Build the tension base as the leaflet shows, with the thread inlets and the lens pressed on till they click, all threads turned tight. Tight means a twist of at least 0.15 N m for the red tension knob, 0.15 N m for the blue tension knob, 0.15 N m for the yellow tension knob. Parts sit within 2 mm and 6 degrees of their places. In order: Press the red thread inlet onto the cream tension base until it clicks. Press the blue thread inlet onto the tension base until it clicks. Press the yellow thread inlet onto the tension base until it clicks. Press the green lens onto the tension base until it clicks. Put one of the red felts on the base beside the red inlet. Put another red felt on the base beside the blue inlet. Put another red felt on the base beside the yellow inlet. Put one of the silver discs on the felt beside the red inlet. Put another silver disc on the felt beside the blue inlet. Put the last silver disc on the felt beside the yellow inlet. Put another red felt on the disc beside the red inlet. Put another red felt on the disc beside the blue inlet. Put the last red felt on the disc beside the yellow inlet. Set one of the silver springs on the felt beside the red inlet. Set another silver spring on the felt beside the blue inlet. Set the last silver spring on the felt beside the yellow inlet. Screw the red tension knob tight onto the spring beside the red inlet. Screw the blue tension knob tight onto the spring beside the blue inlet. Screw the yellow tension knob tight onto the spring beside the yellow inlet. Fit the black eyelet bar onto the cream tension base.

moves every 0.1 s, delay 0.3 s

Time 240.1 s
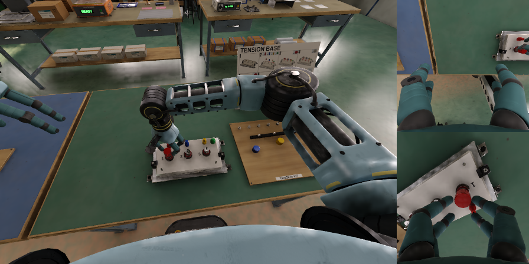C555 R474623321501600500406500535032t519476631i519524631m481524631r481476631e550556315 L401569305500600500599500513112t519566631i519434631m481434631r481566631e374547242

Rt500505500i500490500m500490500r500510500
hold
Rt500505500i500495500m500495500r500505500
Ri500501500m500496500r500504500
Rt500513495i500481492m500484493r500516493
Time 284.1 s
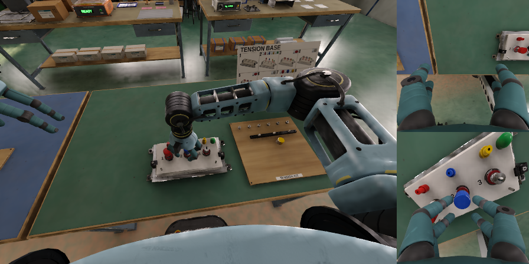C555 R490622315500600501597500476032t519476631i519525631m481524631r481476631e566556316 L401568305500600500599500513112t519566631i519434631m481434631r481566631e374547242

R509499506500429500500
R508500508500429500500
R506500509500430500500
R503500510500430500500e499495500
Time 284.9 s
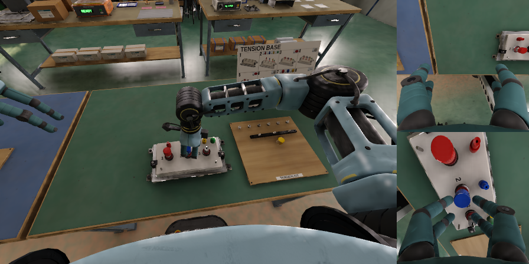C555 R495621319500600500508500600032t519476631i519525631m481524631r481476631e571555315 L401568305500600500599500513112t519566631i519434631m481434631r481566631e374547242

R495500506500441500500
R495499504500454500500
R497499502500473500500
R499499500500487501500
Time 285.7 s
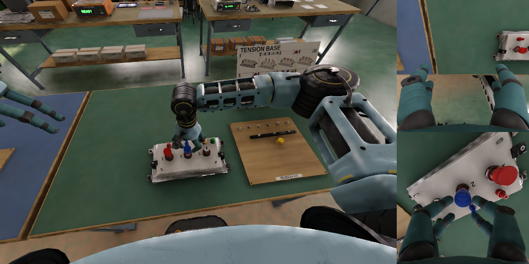C555 R492622324500600500407501536032t519476631i519525631m481524631r481476631e568555315 L401569305500600500599500513112t519566631i519434631m481434631r481566631e374547242

Rt500510500m500490500r500510500
Rt500505500m500494500r500504500
Rt500499500i500499500m500496500r500505500
R501500499t500507498i500490497m500493498r500507498
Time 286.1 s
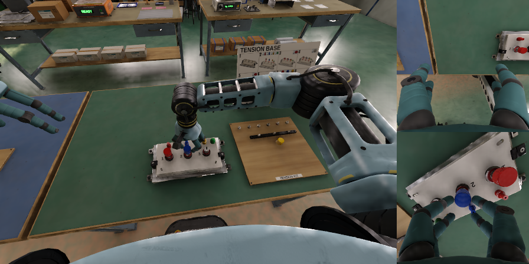C555 R492622324500600500407500536027t519479631i519522631m481522631r481478631e568555315 L401569305500600500599500513112t519566631i519434631m481434631r481566631e374547242

Rt500520492i500472488m500476489r500525489
Rt500530485i500459475m500463476r500537476
Rt500531482i500456470m500466475r500534474
R501499498500502500500t500529485i500459474m500474481r500527481
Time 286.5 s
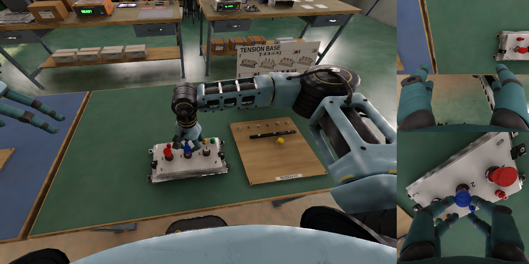C555 R492622324500600500407500536023t519481631i519520631m481514630r481486630e568555315 L401569305500600500599500513112t519566631i519434631m481434631r481566631e374547242

R502499497500511500500t500527487i500461477m500476484r500524484
R504499496500524500500t500525488i500462478m500477485r500523485
R505499494500541500500i500463479m500478486r500522485
R507499492500555500500t500524489i500464480m500479487r500522486
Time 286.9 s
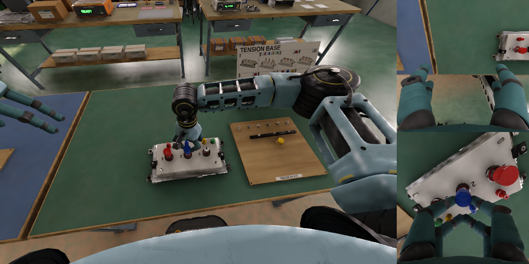C555 R492622324500600500407500537019t518483630i519519631m481505626r481495627e568555315 L401569305500600500599500513112t519566631i519434631m481434631r481566631e374547241

R506499491500564500500r500521487
R505499490500567500500e504498500
R502499489500568500500t501524489i500465481m500480487r500520487
R500499489500568500500t501523489i500466481
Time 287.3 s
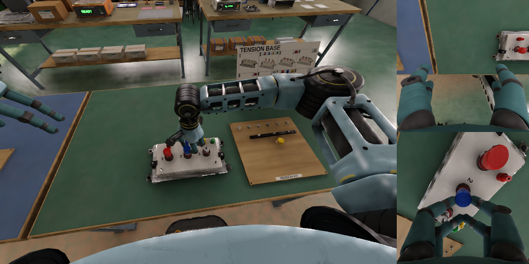C555 R494622322500600500437500578019t518483630i519519631m481505627r481495627e570555315 L401569305500600500599500513112t519566631i519434631m481434631r481566631e374547241

R498499489500569500500i500466482m500481488r500520488
R496499490500569500500
R494499492500569500500
R492499494500568500500
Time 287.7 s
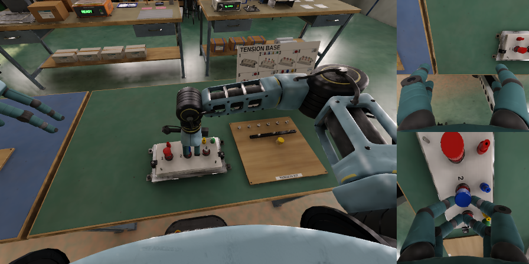C555 R495622318500600500513500599020t518483631i519519631m481505627r481495627e571555315 L401568305500600500599500513112t519566631i519434631m481434631r481566631e374547242

R491499496500568501500
R491499498500569501500
R490499500501569500500
R490499502501569500500
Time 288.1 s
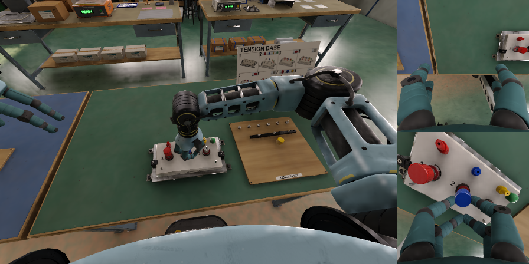C555 R493622315501600500582500557020t518483631i519519631m481505627r481495627e569556316 L401568305500600500599500513112t519566631i519434631m481434631r481566631e374547243

R491499505501569500500
R492499507501569500500e490499501
R494499509500569500500 Le500498499
R496499510500568500500
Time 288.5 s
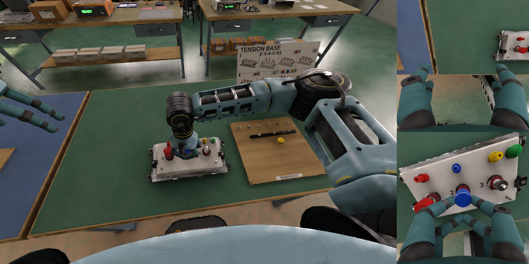C555 R490622314500600500598500479020t518483631i519519631m481505627r481495627e566557316 L401568305500600500599500513112t519566631i519434631m481434631r481566631e375547243

R498499511501568500500
R500499511501568500500
R503499511501569500500
R505499511500568500500
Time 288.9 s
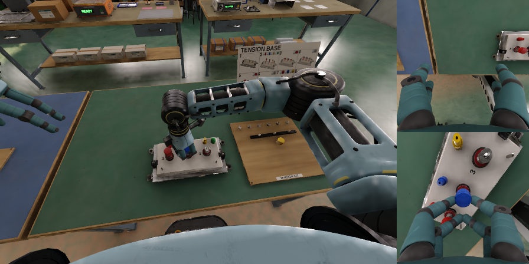C555 R487622317500600499551499414020t518483631i519519631m481505627r481495627e564557316 L401569305500600500599500512112t519566631i519434631m481434631r481566631e375547242

R506499510500564499500
R507499508500558499500
R508499505501550499500
R508499504501542500500
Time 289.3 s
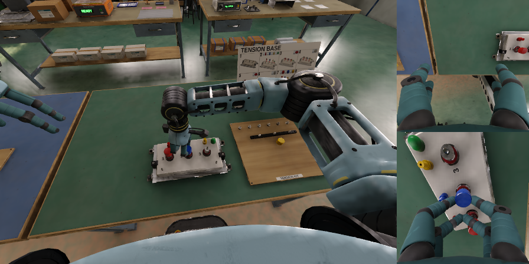C555 R486622320500600500472500404020t518483630i519519631m481505627r481495627e563558316 L401569305500600500599500512112t519566631i519434631m481434631r481566631e375547242

R507499502500533500500t501522490i499466481r500519488
R505499502500526500500i499466481
R503499501500516500500i499466482
R502499501t502521491i498466482m500481489
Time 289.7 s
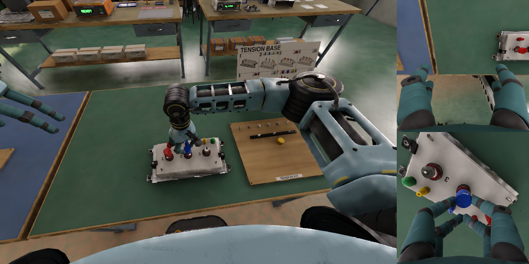C555 R488622323500600500424500435019t518483630i519519631m481505627r481495627e564559315 L401569305500600500599500512112t519566631i519434631m481434631r481566631e374547241

Ri498466482
Ri498466482m500482489
Ri498467482
Rt501516494i498474488m500486492r500514492
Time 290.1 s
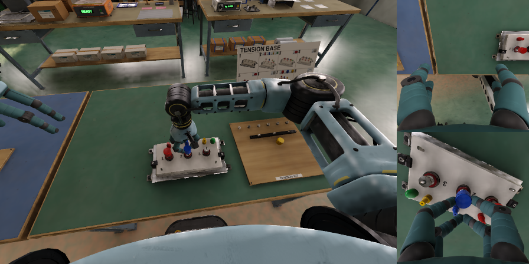C555 R488622323500600500414500449019t517484630i519519631m481505627r481495627e565560316 L401569305500600500599500513112t519566631i519434631m481434631r481566631e374547242

R501497500t500505498i499491497m500495498r500505498
R501495500t500499500i500501500m500501500r500499500
Rt500497500i500503500m500503500r500497500
Rt500495500i500504500m500505500r500495500
Rt501491500i500507499m500514502r500486502
Rt501493500m500515503r500485503
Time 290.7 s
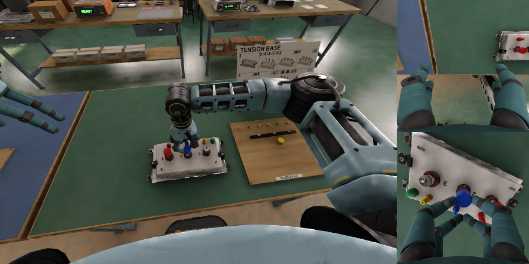C555 R488622323500600500414500450024t517482631i519522632m481507627r481493628e565559315 L401569305500600500599500513112t519566631i519434631m481434631r481566631e374547242

Rt501496501i500502500m500513503r500487503
R501498499i500499500m500508502r500492502
R502490499m500505501r500495501
R505481499500498500500
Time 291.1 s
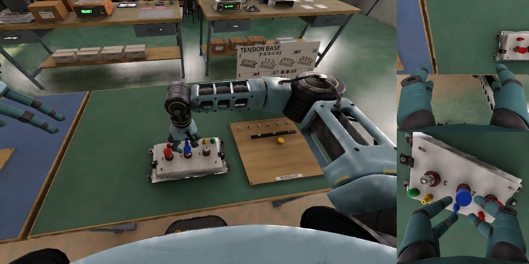C555 R488621324500600500413500450038t518474631i519528631m481519629r481481630e565559316 L401569305500600500599500513112t519566631i519434631m481434631r481566631e374547242

R521477501500486500500
R540480503500472500500
R556489505500460500500
R565499506500453500500
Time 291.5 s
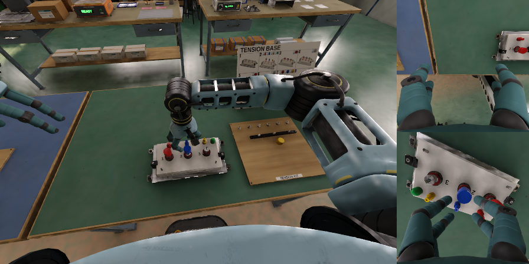C555 R489617323500600500414500448037t519474632i519527631m481525631r481475631e565558315 L401569305500600500599500513112t519566631i519434631m481434631r481566631e374547242

R568506506500450499500
R569509506500449499500
R569511506500449499500
R569512506500449499500
